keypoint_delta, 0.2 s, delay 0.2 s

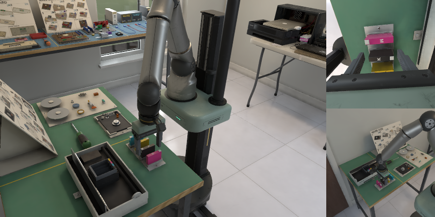R -32 629 756, 0 100 0, -82 0 -57, 77. Camera 677, 2 52 85, 100 -3 0

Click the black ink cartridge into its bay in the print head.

R499500499453500467548500533
